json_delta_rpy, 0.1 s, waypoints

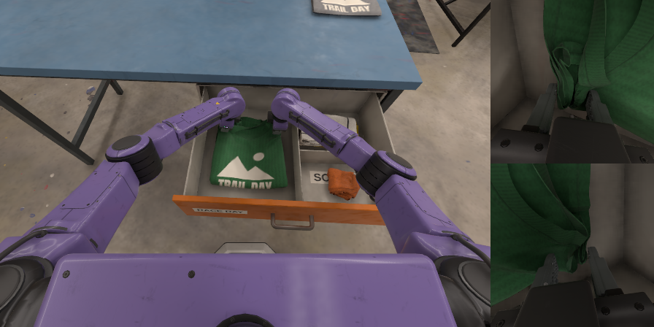R 644 -127 639, 32 -1 -95, 95 -5 32, 45. L 656 81 639, 33 17 -93, -94 11 -32, 45. Base. Head 0 63. Camera 113 0 1345, 45 0 -89, 0 -100 0

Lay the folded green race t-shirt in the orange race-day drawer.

{"right": {"position": {"x": 5.9, "y": 0.1, "z": 1.7}, "rotation": {"roll": -0.5, "pitch": -1.0, "yaw": 0.0}, "grip": 0.69}, "left": {"position": {"x": 4.9, "y": -1.0, "z": 1.7}, "rotation": {"roll": 0.0, "pitch": -1.0, "yaw": -0.5}, "grip": 0.69}, "base": {"forward": -0.1, "left": 0.0, "turn_left": 0.0}, "head": {"pan": 0.0, "tilt": -0.3}}
